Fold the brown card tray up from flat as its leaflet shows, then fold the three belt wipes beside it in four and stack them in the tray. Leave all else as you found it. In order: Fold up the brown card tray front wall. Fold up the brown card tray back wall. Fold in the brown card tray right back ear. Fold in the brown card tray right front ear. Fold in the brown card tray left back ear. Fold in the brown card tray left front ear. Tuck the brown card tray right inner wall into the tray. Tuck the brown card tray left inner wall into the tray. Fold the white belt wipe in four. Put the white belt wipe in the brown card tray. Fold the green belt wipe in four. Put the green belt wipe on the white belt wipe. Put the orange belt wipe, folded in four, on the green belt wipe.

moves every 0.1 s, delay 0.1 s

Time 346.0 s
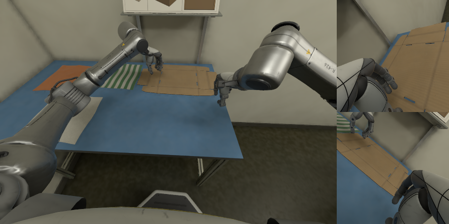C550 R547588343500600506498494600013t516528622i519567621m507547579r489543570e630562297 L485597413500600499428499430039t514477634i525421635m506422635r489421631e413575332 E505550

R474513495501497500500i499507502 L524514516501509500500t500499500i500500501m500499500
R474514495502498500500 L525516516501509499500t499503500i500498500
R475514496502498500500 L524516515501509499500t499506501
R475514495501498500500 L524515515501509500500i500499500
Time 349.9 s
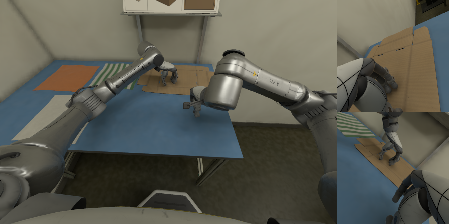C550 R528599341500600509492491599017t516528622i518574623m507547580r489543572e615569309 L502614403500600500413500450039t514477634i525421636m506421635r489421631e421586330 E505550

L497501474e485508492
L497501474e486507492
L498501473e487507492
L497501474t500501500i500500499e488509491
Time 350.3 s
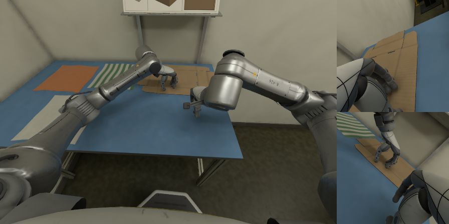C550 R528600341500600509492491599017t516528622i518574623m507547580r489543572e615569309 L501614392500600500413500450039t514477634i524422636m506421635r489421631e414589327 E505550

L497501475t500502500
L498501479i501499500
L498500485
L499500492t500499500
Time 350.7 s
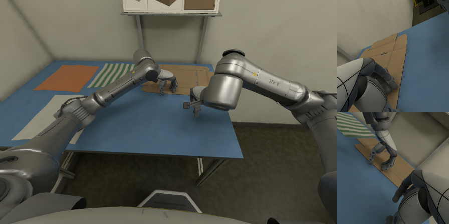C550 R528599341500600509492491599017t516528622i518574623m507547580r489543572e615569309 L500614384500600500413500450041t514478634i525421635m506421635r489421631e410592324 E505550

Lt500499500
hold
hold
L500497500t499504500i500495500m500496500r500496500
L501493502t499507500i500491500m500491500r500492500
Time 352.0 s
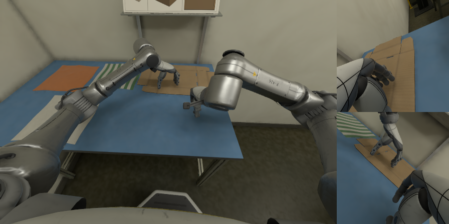C550 R528599341500600509492491599017t516528622i518574623m507547580r489543572e615569309 L500607394498600499409498458097t509506634i525393635m506393635r489392632e415583330 E505550

L498499517501505500500i500494499
L498499517501504501500
L499499516500504501500t500501500i500499500
L499499516500505501500
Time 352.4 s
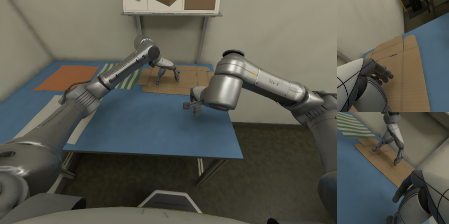C550 R528599340500600509492491599017t516528622i518574623m507547580r489543572e615569309 L499608402498600499407497464104t509510633i525387634m507388635r489387632e420579333 E505550

L499499516500505501500
L499499516500505501500
L498499516501504500500
L498498516501504500500
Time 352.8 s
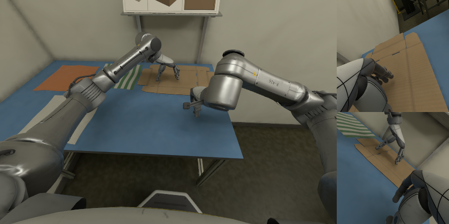C550 R528599340500600509492491599017t516528622i518574623m507547580r489543572e615569309 L499608409496600499404496471104t509510633i525387635m507388635r489387632e426574336 E505550

L499499516500504501500
L499499516500504501500
L499499512500504501500
L498499508
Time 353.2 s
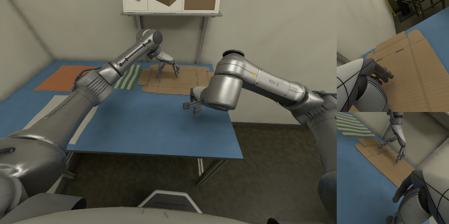C550 R527599340500600509492491599017t516528622i518574623m507547580r489543572e615569309 L498608416495600498403495478104t509510633i525387635m507388635r489387632e434568338 E505550

L499500503501501500500
L499503500
L500506499
L500508499
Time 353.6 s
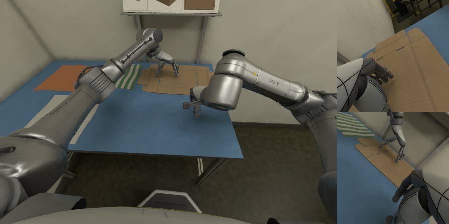C550 R528599340500600509492491599017t516528622i518574623m507547580r489543572e615569309 L498609417495600499402495478104t509510633i525387635m507388635r489387632e435568339 E505550

L499508498
L499508498
L499506499
L500503499
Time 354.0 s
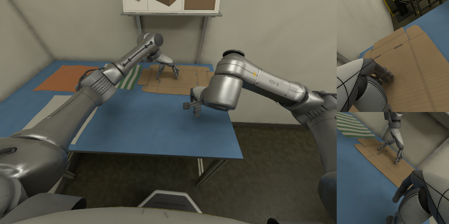C550 R528599340500600509492491599017t516528622i518574623m507547580r489543572e615569309 L498613417495600499402495478104t509510633i525387635m507388635r489387632e436570338 E505550

L500501498
hold
Lm500499500
hold
hold
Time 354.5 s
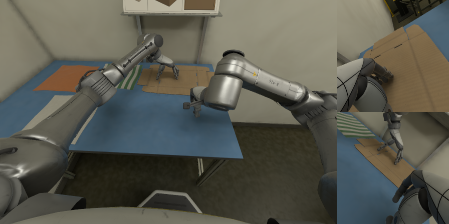C550 R528599340500600509492491599017t516528622i518574623m507547580r489543572e615569309 L498613417496600499402496478104t509510633i525387635m506388635r489387632e435570338 E505550

L499500495
L499501491
L498501487m501499501
L498501484
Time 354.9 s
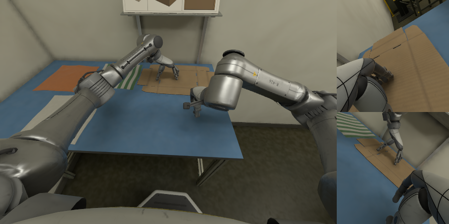C550 R528599340500600509492491599017t516528622i518574623m507547580r489543572e615569309 L498613415496600499403496478104t509510633i525387635m506386635r489387632e432573337 E505550

L498501483
L498501483
L499501486m501503500
L499501490
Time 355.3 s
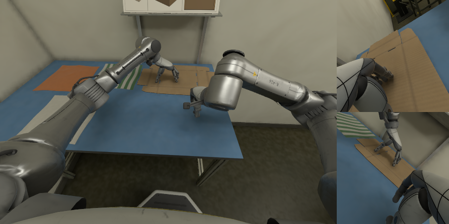C550 R528599340500600509492491599017t516528622i518574623m507547580r489543572e615569309 L498613409496600500403496478104t509510633i525387635m506385635r489387632e426577335 E505550

L499501494m502504500
hold
L499501498m501503501
hold
R500500500 Lm500503501
R499502507 L499500499
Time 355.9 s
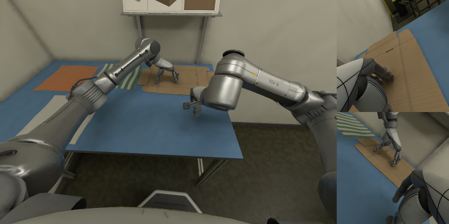C550 R528599341500600509492491599017t516528622i518574623m507547580r489543572e615569309 L497613408496600499402496478104t509510633i525387635m507386635r489387632e425577335 E505550

R499504515500501500500 L499498500
R499506524500502500500 L500497502m500503501
R499507529500503501500 L500495503
R499508532501503501500 L500495503m500499500
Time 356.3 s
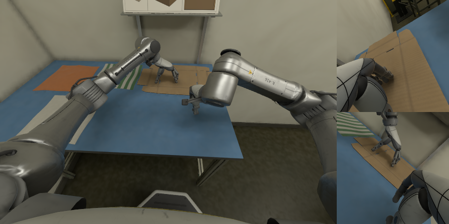C550 R527602348500600508494492599017t516528622i518574623m507547580r489543572e614570310 L497613408496600499403495478104t509510633i525387635m507389636r489387632e426576335 E505550

R500509532501503500500e493508502 L500495504m500498499
R500509532501503500500 L500497505
R499509532501503500500 L501499505
R499509533501503500500 L501499505
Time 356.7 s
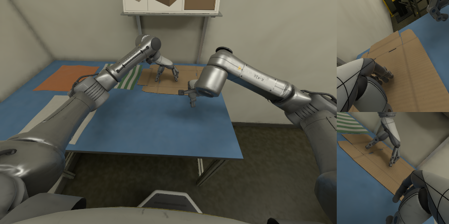C550 R527606363500600508498492600017t516528622i518574623m507547580r489543572e611572311 L497612411495600499403495478104t509510633i525387635m507388635r489387632e429574336 E505550

R499508533501503500500 L501499505
R499508532501502500500 L500499505
R499508531501503501500e488506505 L500499505
R500506525e489507504 L500499505
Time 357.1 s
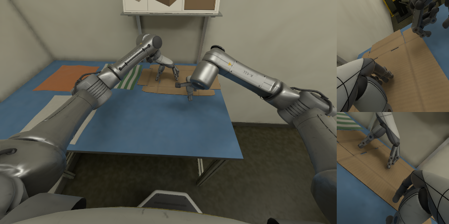C550 R527610377501600508502492600017t516528622i518574623m507547580r489543572e606573314 L498612413495600499402495478104t509510633i525387635m507388635r489387632e432572337 E505550

R500505517 L500499505
R500503508502501500500 L500498504
R499503501 L501498504
R499505499 L501500504
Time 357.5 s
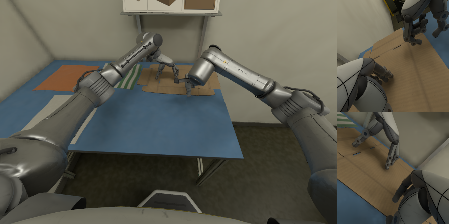C550 R527613383500600509504491600017t516528622i518574623m507547580r489543572e604574314 L498612416495600499402495478104t509510633i525387635m507388635r489387632e434570338 E505550

R500507499500500500500 L500501504
R500508499 L500503504
R500507499 L500503503
R500505499 L500503501
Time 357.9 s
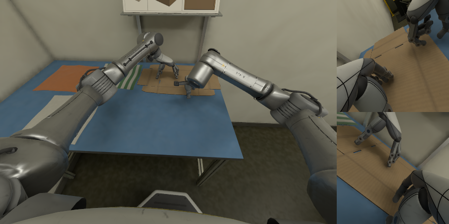C550 R527616383500600508504492600017t516528622i518574623m507547580r489543572e604576314 L498613418495600498402495478104t509510633i525387635m507388635r489387632e438569338 E505550

R500504499 L500502500m499500500
hold
hold
Lm499499501
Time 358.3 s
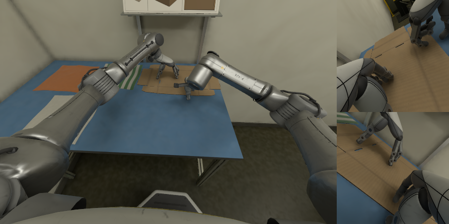C550 R527617384500600509504491600017t516528622i518574623m507547580r489543572e604576314 L499613419496600499402496479104t509510633i525387635m507388636r489387632e438569339 E505550

hold
Lm498498501
R500500501501500500500
R500500502i500500501
R501500503502500500500
R501501504503500499500 Lm499498500
R500501505t500500501i499501501
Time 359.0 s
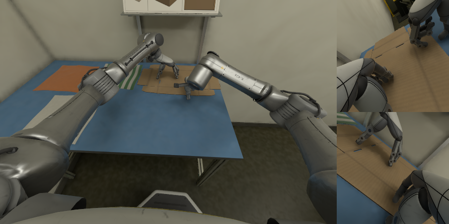C550 R527617385500599511504489599016t516527622i518573624m507547580r489543572e604576314 L499613419496600499402496479104t509510633i525387635m506388636r489387632e438569339 E505550

R500501505
R501501506t500501501
R501501506 Lm499498499
R501501505i500500499
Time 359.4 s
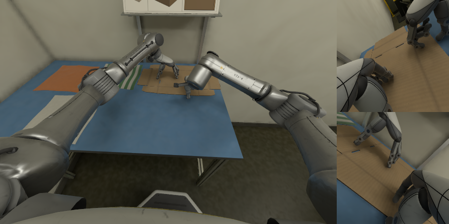C550 R527617387501599512504488599018t516526622i517574624m507547580r489543572e603576315 L499613420496600499402496479104t509510633i525387635m506387636r489387632e438569339 E505550

Rt500503501
R501502502t501505500 Lm500499500
hold
Rt501506500 Lm501500501
Rt501507500 Lm501501501
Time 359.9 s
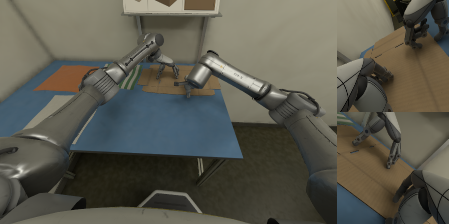C550 R527617388501599512504488599019t515525622i517574624m507547580r489543572e603576315 L499613420496600499402496478104t509510633i525387635m506386635r489387632e438569339 E505550

hold
R500501501t501508500
R500500502 Lm501501500
R500498502t501508500 Lm501502500
R500497501t501508499 Lm501502501
R500495501 Lm501502501
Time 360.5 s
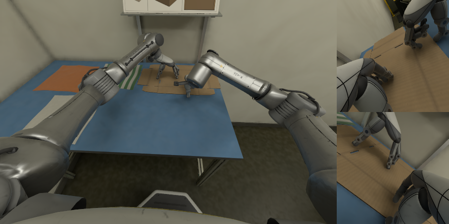C550 R527617388501599512504488599016t516528623i517574624m507547580r489543572e603575315 L499613420496600499402496478104t509510633i525387635m506386635r489387632e438569339 E505550

R500494501t501506498
R500494500
Rt501503498
Rt499496500 Lm501502501
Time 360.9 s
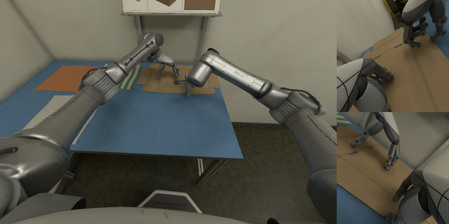C550 R527615389501599512504488599011t517533621i517574624m507547580r489543572e603574315 L499613419496600499402496478104t509510633i525387635m506386635r489387632e438569339 E505550

R500498499t499495501
Rt499496501 Lm501503501
hold
Rt500499500 L499502497
R499500498 L499503497
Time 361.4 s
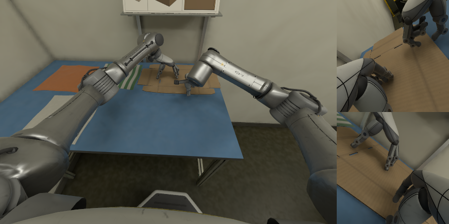C550 R527615389501599512504488599016t516528622i517574624m507547580r489543572e603574315 L499613419496600499402496478104t509510633i525387635m506386635r489387632e438569339 E505550

R498501497 L499504497
R496502496499499500500 L499505498
R496502496 L499506498m502504501
R496503497
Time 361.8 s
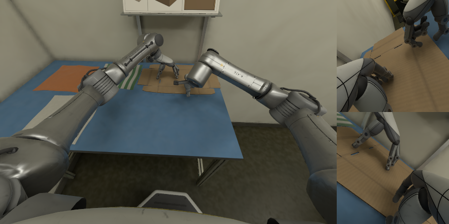C550 R526616388501599511503489599016t516528622i517574624m507547580r489543572e603575315 L499614420497600500402497478104t509510633i525387635m507387635r489387632e438569339 E505550

R496504498499500500500 Lm501504501
R497504501e495507500
R498502503
R499501505
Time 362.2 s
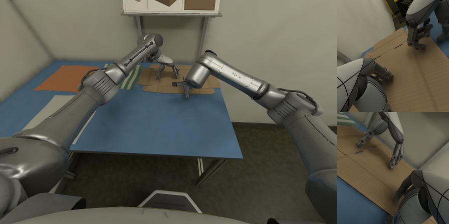C550 R525617388501599510503490599016t516528622i517574623m507547580r489543572e601576315 L499614420498600500402498478104t509510633i525387635m507387635r489387632e438570339 E505550

R500501506
R500501505
R500500503
R500499502
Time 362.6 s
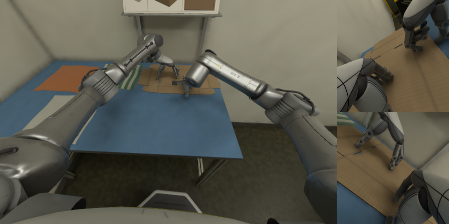C550 R525617390501599510503490599018t516526622i517574623m507547580r489543572e600576316 L499614420498600500402498478104t509510633i525387635m506387635r489387632e438570339 E505550

R500498501
R500495501 Lm501504502
R501493501t501504499
R501492501 Lm501504502
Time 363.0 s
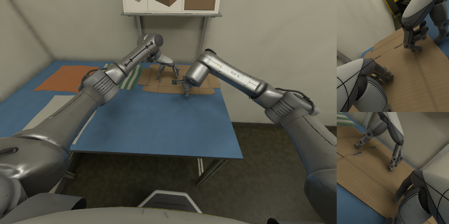C550 R525616390501599510503490599020t515525623i517574623m507547580r489543572e600575316 L499614420498600500402498478104t509510633i525387635m507387635r489387632e438570339 E505550

R501492501
R500493501t500500501
R500493502t500499500
R500493502t500499500 Lm501505502
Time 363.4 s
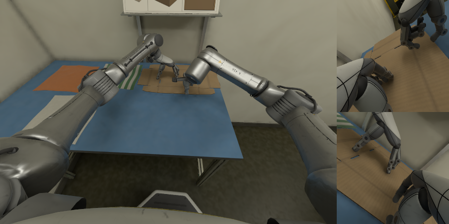C550 R525613391501599510503490599016t516528622i517574623m507547580r489543572e600573317 L499614420498600500402498478104t509510633i525387635m507387635r489387632e438570339 E505550

R500493502
R500494502
R500496501
hold
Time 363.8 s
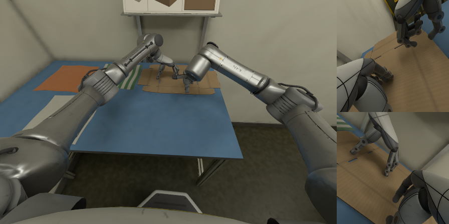C550 R525611392501599510503490599016t516528622i517574623m507547580r489543572e600572318 L499614420498600500402498478104t509510633i525387635m507387636r489387632e438570339 E505550

hold
hold
Rt500502501i500504502m500500501 Lm500504501
Rt503517503i500522506m499499516r500499507
Rt508546499i502548502m497531549r499509536
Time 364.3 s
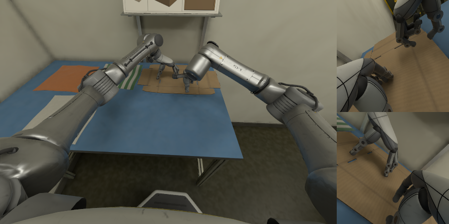C550 R525611392501599510503490599015t517532624i517582627m507546585r489543573e600572318 L499614420498600500402498478104t509510633i525387635m507387635r489387632e438570339 E505550

Rt511562487i505568483m497588546r495554557
Rt511556477i510550480m499609512r493601532
Rt507531481i510527481m501578483r493600493
Rt503513489i506509491m501532481r496558474 Lm501505501
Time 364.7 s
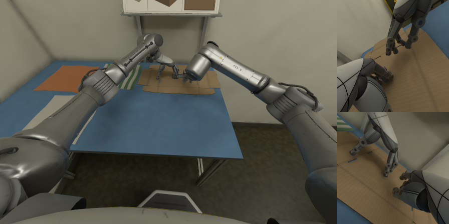C550 R525611392501599510503490599036t529598608i526649610m504653621r482637621e600572318 L499614420498600500402498478104t509510633i525387635m506387635r489387632e438570339 E505550

Ri503503497m500506495
Rt500498500i502495506m500473516r500494505
Rt499494500i502480518m500414514r503447525
Rt498489499i502473520m501390470r507398502
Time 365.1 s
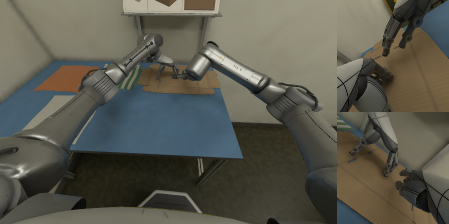C550 R525611392501599510503490599017t529600604i530645615m504620635r482637621e600572318 L499614420498600500402498478104t509510633i525387635m507387635r489387632e438570339 E505550

Rt498486498i502480513m501422440r508402450
Ri501488506m501472448r504447434 Lm500505502
Rt499494500i500492504
Rt500498499i499494503
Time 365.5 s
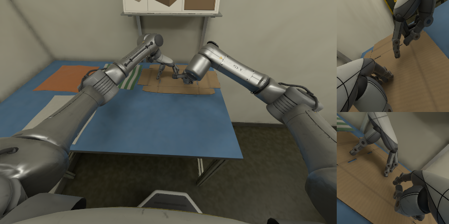C550 R525611392501599510503490599000t527587602i532622629m506542576r489541566e600572318 L499614420498600500402498478104t509510633i525387635m506387635r489387632e438570339 E505550

Rt500499500r500500497
R500500496m500500497 Lm501505502
R500501490501500500500t500499501
R501502483502500500500
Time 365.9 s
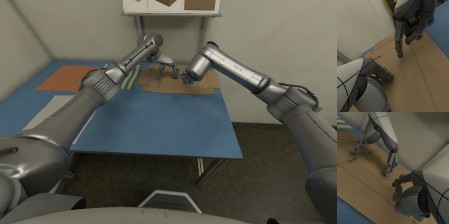C550 R525611390501599511503489599000t527586602i531619631m505543575r489541564e601572317 L499614420498600500402498478104t509510633i525387635m506387635r489387632e438570339 E505550

R501503476502501500500m500500497
R502503472502501500500e511509491
R502503471503501500500e510510491
R502504471502501500500m501500497e509508492
